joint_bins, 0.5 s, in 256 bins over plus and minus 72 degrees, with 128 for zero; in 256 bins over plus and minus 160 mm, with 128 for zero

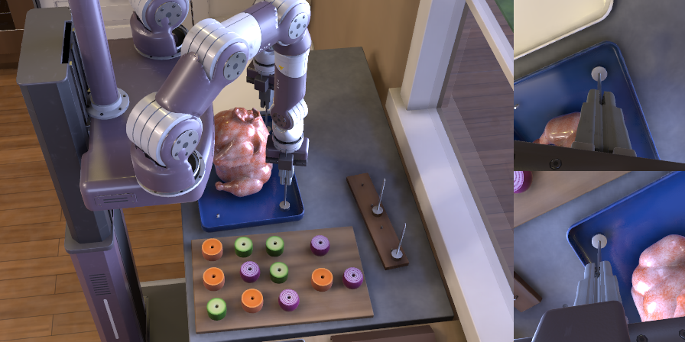R joints -38 53 27 100 84 0 58, 320 14 926, 1 0 -100, -97 24 0, 4. L joints 20 52 29 111 1 -13 -143, 308 283 922, 0 1 -100, 85 -52 0, 4. Torso joints 908. Base. Camera 120 -1040 2195, 8 65 -76, 99 -12 0

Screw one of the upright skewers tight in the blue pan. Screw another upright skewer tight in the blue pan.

128 129 126 129 128 128 128 113 128 128 128 128 127 128 128 109 128 128 128 128
